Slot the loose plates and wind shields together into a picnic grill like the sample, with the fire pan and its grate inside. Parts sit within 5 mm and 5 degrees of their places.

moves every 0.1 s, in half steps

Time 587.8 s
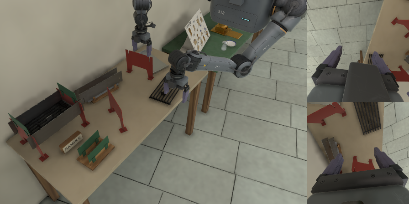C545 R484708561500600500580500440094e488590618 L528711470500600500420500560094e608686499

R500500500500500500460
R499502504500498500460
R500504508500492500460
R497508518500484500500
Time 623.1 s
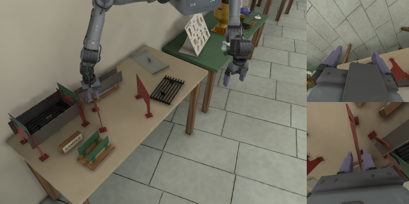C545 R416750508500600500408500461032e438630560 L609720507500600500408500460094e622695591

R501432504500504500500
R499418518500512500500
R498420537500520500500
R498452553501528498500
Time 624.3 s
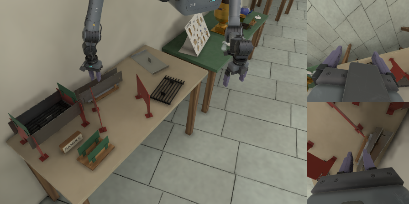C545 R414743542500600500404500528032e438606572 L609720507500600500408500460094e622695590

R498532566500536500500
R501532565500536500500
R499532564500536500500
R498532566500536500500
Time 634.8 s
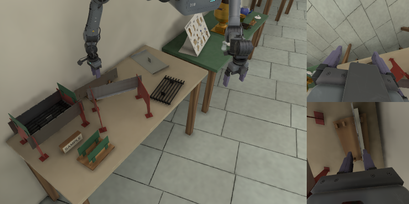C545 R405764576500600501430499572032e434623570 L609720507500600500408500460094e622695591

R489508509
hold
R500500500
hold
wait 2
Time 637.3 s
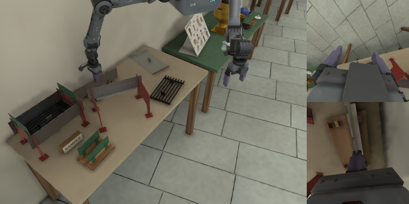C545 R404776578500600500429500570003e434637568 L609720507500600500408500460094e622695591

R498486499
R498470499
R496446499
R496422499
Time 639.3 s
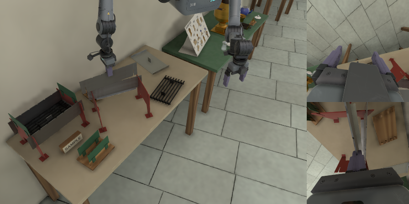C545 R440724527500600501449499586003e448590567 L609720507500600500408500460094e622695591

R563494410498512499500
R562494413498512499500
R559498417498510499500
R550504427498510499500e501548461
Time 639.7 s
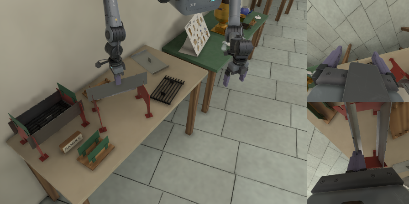C545 R453724511499600500457500590003e446599560 L609720507500600500408500460094e622695591

R532514453e503540468
R514518479
R504510495
hold
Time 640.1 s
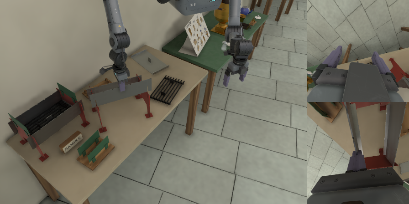C545 R458728503500600500460500592003e446606555 L609720507500600500408500460094e622695590

R499494496
hold
R500496500502502501500
R501504498
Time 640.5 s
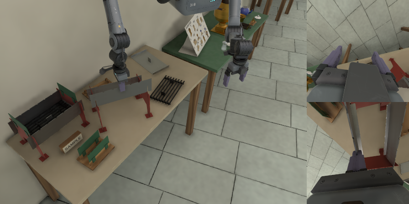C545 R459729502500600500461500592003e446606555 L609720507500600500408500460094e622695590

R501514498
R499526498
R499536498
R500540500
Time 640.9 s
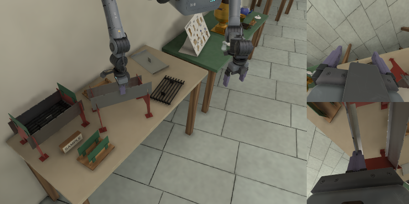C545 R459735502499600501461499592003e445613553 L609720507500600500408500460094e622695590

R501538498
R499532498
R499526498e500528492
R501528498e503530488
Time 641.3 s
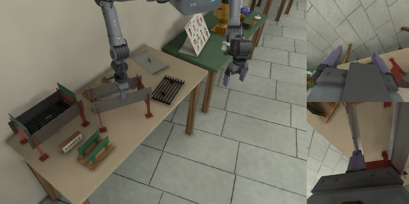C545 R459744502499600501461499592003e444621552 L609720507500600500408500460094e622695590

R501532498e503528490
R500532500e506526487
R499526498
R499518498500500500500
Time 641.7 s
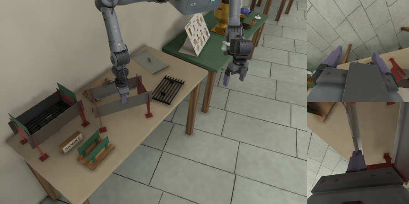C545 R459751502499600501461499592003e445626550 L609720507500600500408500460094e622695591

R501510498
hold
hold
hold
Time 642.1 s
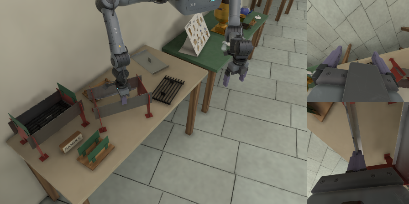C545 R459753502500600501461499592003e446626548 L609720507500600500408500460094e622695591

R499502498500500500529
hold
hold
R500502500
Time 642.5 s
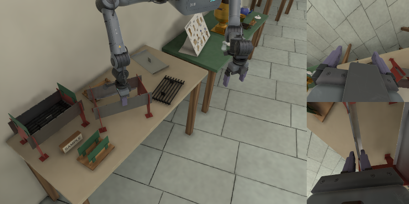C545 R459754502500600501461499592027e446626548 L609720507500600500408500460094e622695591

hold
hold
R500494500
R500482500
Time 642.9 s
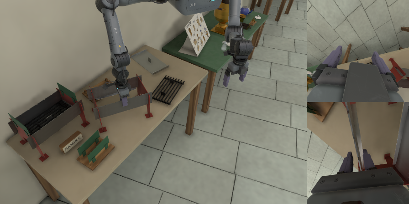C545 R459753502500600501461499592032e446626548 L609720507500600500408500460094e622695591

R498468499
R500456500
R500454500
R499464502
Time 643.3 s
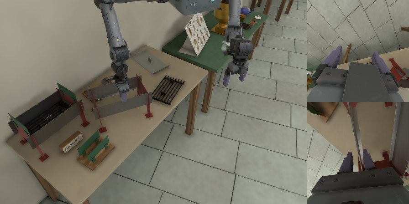C545 R459744502500600501461499592032e443623553 L609720507500600500408500460094e622695591

R499478502
R499490502
hold
hold
hold
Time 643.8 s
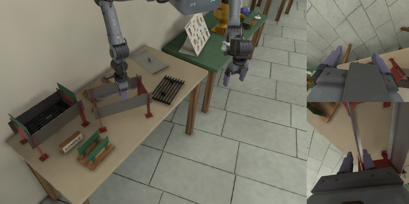C545 R459742502500600501461499592032e443620553 L609720507500600500408500460094e622695591

B499503498
B498511493
B497523487
B495535480
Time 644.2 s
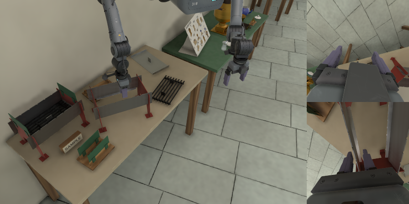C545 R460741508500600501464499593032e446620558 L610720509500600500407500463094e626695592

B494545473
B493553468
B493559465
B492562464
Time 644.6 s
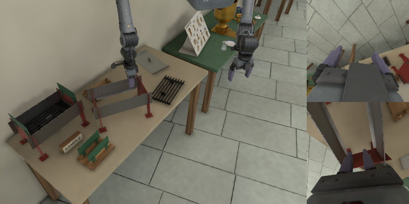C545 R468741529500600501472499596032e459620582 L618720516500600500404500471094e641695598

B492562463
B493561463
B493557465
B493551470
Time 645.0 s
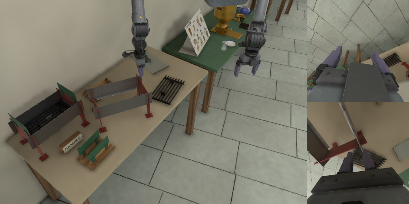C545 R481742554500600501483499599032e478620608 L628720525500600500402500482094e661695603

B494542475
B496532480
R497498497 B497521487
B499510494
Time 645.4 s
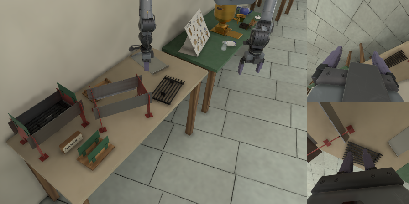C545 R490742568500600501489499599032e489620621 L635720529500600500401500488094e672695605

hold
hold
hold
hold
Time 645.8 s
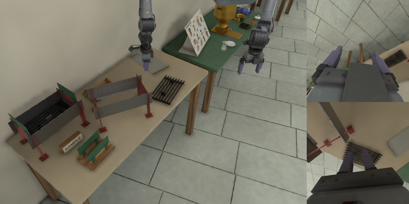C545 R490742567500600501489499599032e490620621 L634720529500600500401500488094e672695605

hold
hold
R501506513500504500500
R502512530500510500500
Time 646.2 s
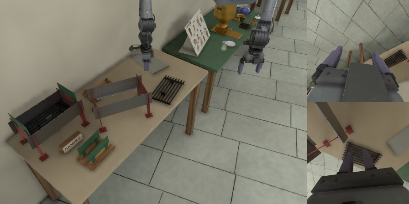C545 R490742569500600501490499600032e490620622 L635720529500600500401500488094e672695605

R502522552500516500500
R502532573500524500500
R504538590500528500500
R504540597500530500500
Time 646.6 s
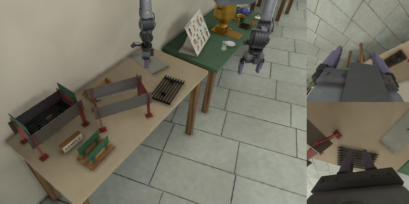C545 R490750587500600501510499599032e490616625 L635720529500600500401500488094e672695605

R504540599498532499500
R504542599498532499500
R504542599500530500500
R505542599500530500500
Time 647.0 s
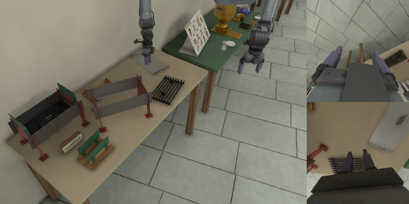C545 R491759608500600500534500594032e489616627 L635720529500600500401500488094e672695605

R504540599500530500500
R504540599500532500500
R504542599500532500500
R504542599500530500500
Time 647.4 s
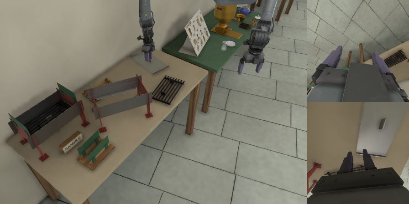C545 R492768631500600500556500583032e488622630 L635720529500600500401500488094e672695605

R504542597500530500500
R504540597500530500500
R503538592500528500500
R502534584500526500500
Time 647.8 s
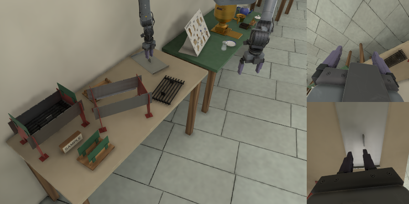C545 R493777652501600500573499569032e486632634 L635720529500600500401500488094e672695605

R502526559499520502500
R502516536499512502500
R500506516
hold
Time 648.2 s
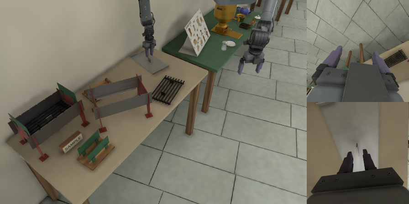C545 R493780659500600500578500563032e486638637 L635720529500600500401500488094e672695605

R501500498
hold
hold
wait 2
R499500498
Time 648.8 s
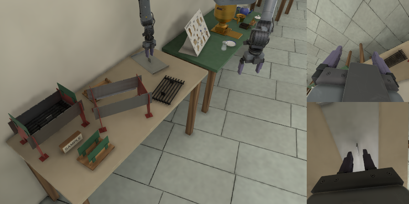C545 R493780658500600500578500563032e486638636 L635720529500600500401500488094e672695605

hold
hold
hold
R500510500
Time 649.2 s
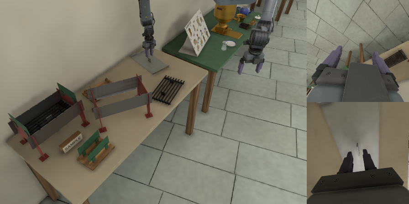C545 R493780658500600500578500563032e486638636 L635720529500600500401500488094e672695605

R500522500
R501536502
R499544502
R499536502
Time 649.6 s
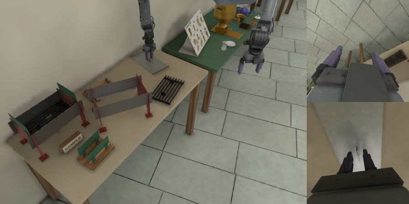C545 R493788658500600500578500563032e486645639 L635720529500600500401500488094e672695605

R500522500502500501468
R498512499
R499506498
hold
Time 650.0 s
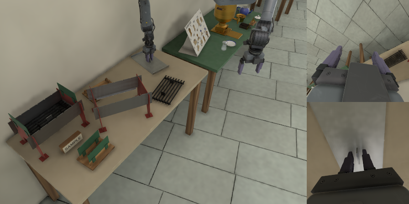C545 R493791658500600501578500563021e487648640 L635720529500600500401500488094e672695605

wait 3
R500500500
hold
hold
R500488500
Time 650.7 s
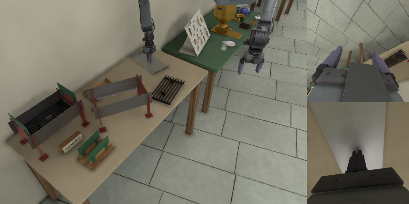C545 R493791658500600501578500563004e487648640 L635720529500600500401500488094e672695605

R500476500
R496454501
R494436500
R496412501
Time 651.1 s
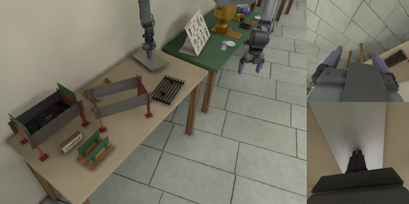C545 R493781658500600501578500563004e486641637 L635720529500600500401500488094e672695605

R498400501
R498398501
R498398501
R498398501
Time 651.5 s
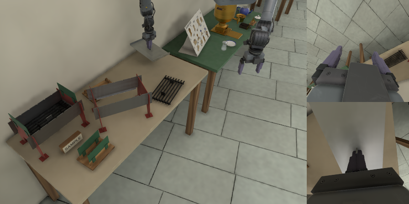C545 R493759658500600500578500563004e488622630 L635720529500600500401500488094e672695605

R498400499
R498408499e527434462
R498418501
R498438501
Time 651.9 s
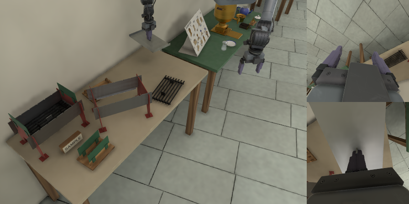C545 R493742658500600500578500563004e493606622 L635720529500600500401500488094e672695605

R498462499
R500480500
hold
hold
hold
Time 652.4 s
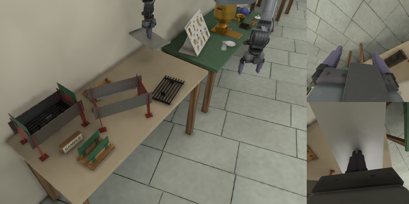C545 R493738658500600501578500563004e495603620 L635720529500600500401500488094e672695605

hold
hold
R495494503
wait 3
B500499501
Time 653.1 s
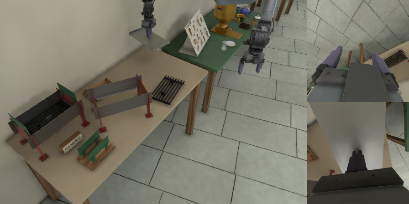C545 R493738659500600501578500563004e495603620 L635720529500600500401500488094e672695605

B498497506
B496494517
B493490530
B490486541
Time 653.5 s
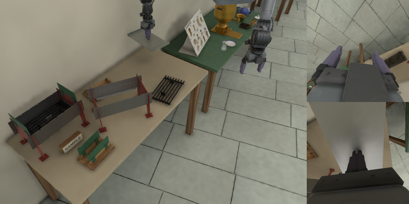C545 R490738653500600501575500567004e494603615 L639720530500600500401500483094e672695609

B487482551
B485479560
B483477567
B483475571
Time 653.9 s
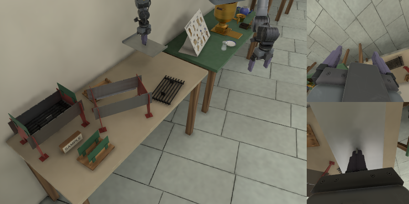C545 R484738633499600501561500579004e495603596 L652720539500600500406500466094e671695622

R498492499 B482474574
B482474575
B482474573
R500492500498502499500 B483475570
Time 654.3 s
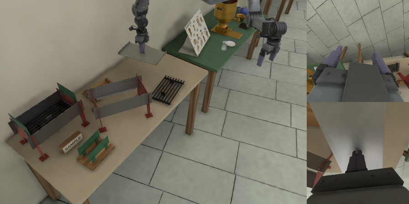C545 R482738606499600501542500591004e501603573 L667720554500600500416500445094e666695639

B485478564
R498494499500500500500 B487480557
R501494498 B488483548
B490487538
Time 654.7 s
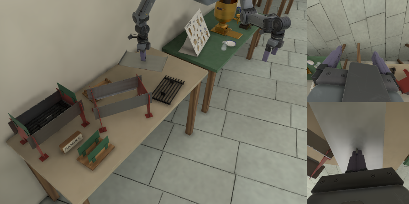C545 R485738585500600500525500597004e509603556 L676720567500600500428500431094e660695650

B493491527
B496495515
hold
hold
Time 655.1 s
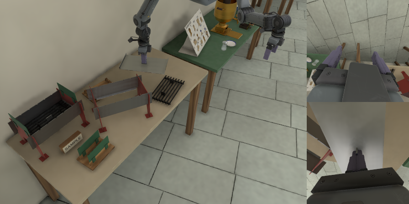C545 R486738579500600500520500598004e512603551 L678720571500600500431500427094e658695653

R493492490500496500500 B500500500
R485492473500492500500
R468490450500486500500
R456488434500482500500
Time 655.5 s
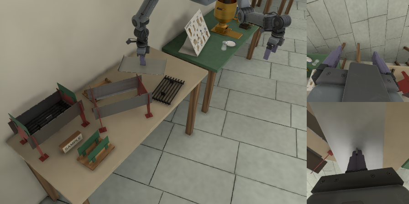C545 R483738574500600501514499599004e513603551 L678720571500600500431500427094e658695653

R448488419498478501500
R446488412498476501500
R446490412499474502500
R444490412499474502500
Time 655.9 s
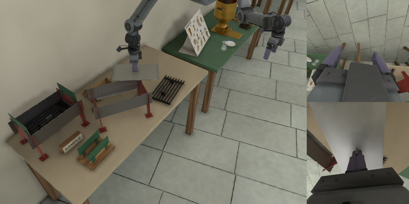C545 R471737555500600500495500600004e512604551 L678720571500600500431500427094e658695653

R444488412499476502500
R444486412498476501500e488526497
R444488412498476501500
R443490413499476502500
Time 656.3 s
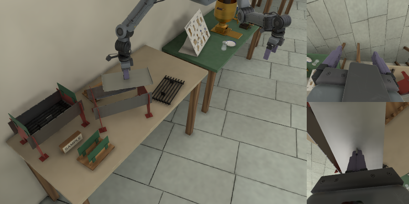C545 R459737536500600501476500597004e509610551 L679720571500600500431500427094e658695653

R448496417498476501500
R456502427498480501500
R471510455498488501500
R489514480
